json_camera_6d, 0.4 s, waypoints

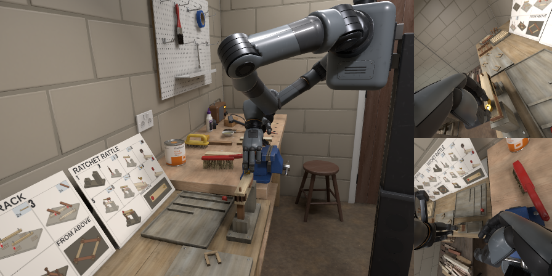R 241 -11 1167, 13 54 -83, -63 69 35, 23, tips 17 27 123, 25 67 125, 6 67 124, -14 67 121. L 149 103 1010, 3 96 27, 15 -27 95, 19, tips 17 -29 123, 25 -64 125, 6 -65 124, -13 -40 67. Base. Camera 538, -5 -96 -28
{"right": {"position": [0.241, -0.011, 1.167], "rotation": [-0.765, -0.476, -0.433, -0.630, 0.694, 0.349], "gripper": 0.023, "thumb": [0.017, 0.027, 0.123], "index": [0.025, 0.067, 0.125], "middle": [0.006, 0.067, 0.124], "ring": [-0.014, 0.067, 0.121]}, "left": {"position": [0.149, 0.103, 1.010], "rotation": [-0.988, -0.010, 0.153, 0.150, -0.274, 0.950], "gripper": 0.019, "thumb": [0.017, -0.029, 0.123], "index": [0.025, -0.064, 0.125], "middle": [0.006, -0.065, 0.124], "ring": [-0.013, -0.040, 0.067]}, "base": [0.000, 0.000, 0.000]}

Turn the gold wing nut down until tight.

{"right": {"position": [0.241, -0.010, 1.167], "rotation": [-0.766, -0.476, -0.433, -0.629, 0.694, 0.350], "gripper": 0.024, "thumb": [0.017, 0.028, 0.123], "index": [0.025, 0.067, 0.125], "middle": [0.006, 0.067, 0.124], "ring": [-0.015, 0.068, 0.121]}, "left": {"position": [0.149, 0.090, 1.009], "rotation": [-0.689, 0.214, -0.693, -0.724, -0.156, 0.672], "gripper": 0.019, "thumb": [0.017, -0.030, 0.123], "index": [0.025, -0.065, 0.125], "middle": [0.006, -0.064, 0.125], "ring": [-0.013, -0.040, 0.066]}, "base": [0.000, 0.000, 0.000]}
